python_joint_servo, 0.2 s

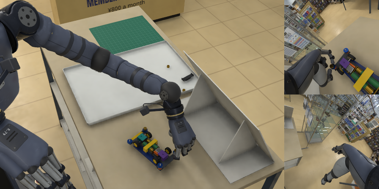R joints 112 52 -75 118 84 -97 65, 473 -189 468, 0 0 -100, 100 0 0, 96, tips 15 -12 123, 21 106 124, 4 106 125, -13 107 122, -28 104 102. L joints 32 35 -28 77 61 -62 -31, 604 265 44, 0 0 -100, -75 66 0, 1, tips 7 -35 107, 28 -58 108, 6 -44 73, -10 -42 64, -22 -40 59. Torso joints 735. Base. Camera 789 -417 1010, -30 65 -70, 91 42 0
right.servo_j([1.959, 0.908, -1.306, 2.062, 1.460, -1.698, 1.127])
right.gripper.move(0.096)
right.move_thumb(0.015, -0.012, 0.123)
right.move_index(0.021, 0.106, 0.124)
right.move_middle(0.004, 0.106, 0.125)
right.move_ring(-0.013, 0.107, 0.122)
right.move_little(-0.028, 0.104, 0.102)
left.servo_j([0.555, 0.611, -0.486, 1.343, 1.058, -1.076, -0.539])
left.gripper.move(0.001)
left.move_thumb(0.007, -0.035, 0.107)
left.move_index(0.028, -0.058, 0.108)
left.move_middle(0.006, -0.044, 0.073)
left.move_ring(-0.010, -0.042, 0.064)
left.move_little(-0.022, -0.040, 0.059)
torso.move(0.735)
base.move(0.000, 0.000, 0.000)

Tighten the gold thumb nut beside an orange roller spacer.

left.gripper.move(0.006)
left.move_thumb(0.016, -0.032, 0.107)
left.move_index(0.020, -0.062, 0.108)
left.move_middle(0.006, -0.044, 0.072)
left.move_ring(-0.010, -0.042, 0.063)
